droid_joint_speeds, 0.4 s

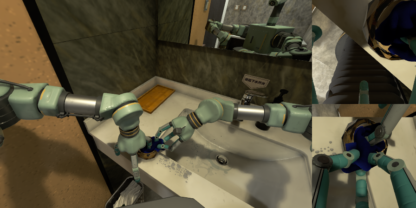R joints 85 54 -97 114 -77 45 -158, 454 -89 60, 6 77 -64, 98 8 18, 8, tips 0 -15 146, 5 8 147, -11 0 145. L joints 100 16 -103 111 -112 90 9, 415 9 38, 1 -3 -100, 52 -85 3, 130, tips 0 67 148, 66 -38 147, -66 -38 146. Torso joints 254. Base. Head -10 36. Camera 109 -16 505, 80 -14 -59, -17 -98 0

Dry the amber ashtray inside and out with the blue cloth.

[0.00, 0.00, 0.00, 0.00, 0.00, 0.00, 0.00, 0.72, 0.000, 0.000, 0.000, 0.000, 0.000, 0.000, 0.000, 0.000, 0.000, 0.01, -0.01, 0.00, -0.08, 0.02, 0.00, -0.07, 0.01, 0.000, 0.016, -0.003, 0.000, 0.000, 0.000, 0.000, 0.000, 0.000, 0.000, 0.000, 0.000, 0.000, 0.00, 0.00]
